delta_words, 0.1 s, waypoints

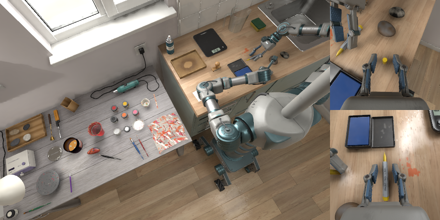R 508 1044 788, -61 74 -28, -42 0 91, 38. L 561 1036 668, 46 67 58, 78 1 -63, 43. Base. Camera 1973, -8 92 37, 100 9 0

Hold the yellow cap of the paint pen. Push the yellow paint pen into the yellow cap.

R up 1 tipleft 1 close 38 L right 0 close 39
